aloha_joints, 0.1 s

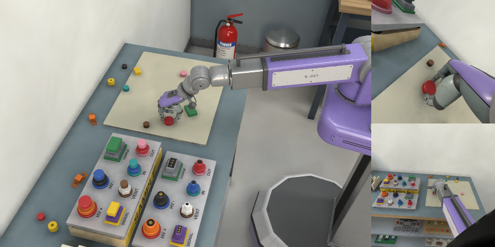R joints -23 83 85 -8 -47 12, 670 265 27, 0 0 -100, 97 24 0, 17, tips 15 22 122, 15 71 123, 6 37 86, -8 31 78, -18 32 70. Torso joints 696. Base. Camera 230 1204 1086, 25 -64 -72, -93 -38 1
[-0.406, 1.452, 0.085, -0.131, -0.817, 0.218, 0.19, 0.015, 0.022, 0.122, 0.015, 0.071, 0.123, 0.006, 0.037, 0.086, -0.008, 0.031, 0.078, -0.018, 0.032, 0.070, 0.696, 0.000, 0.000, 0.000]

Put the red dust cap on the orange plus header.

[-0.405, 1.451, 0.085, -0.131, -0.816, 0.217, 0.02, 0.016, 0.026, 0.121, 0.016, 0.061, 0.122, 0.006, 0.036, 0.085, -0.008, 0.031, 0.076, -0.018, 0.032, 0.069, 0.696, 0.000, 0.000, 0.000]
